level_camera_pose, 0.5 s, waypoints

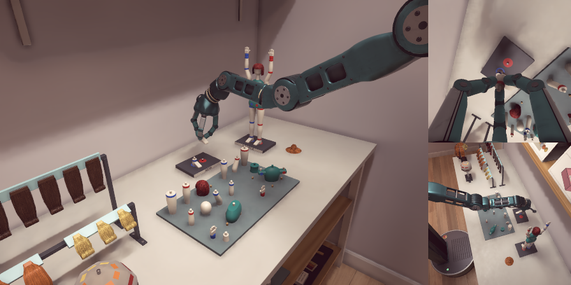R -60 467 1032, -23 97 -2, 75 16 -64, 13, tips 0 -14 150, 15 8 152, -12 7 152. Base. Camera 596, -1 44 90, 100 2 0
R485617508477597498575516436013t500500500i500500500m500500500 B500500500

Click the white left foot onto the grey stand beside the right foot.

R485629508477597498575516436000t501509496i478489486m520494489
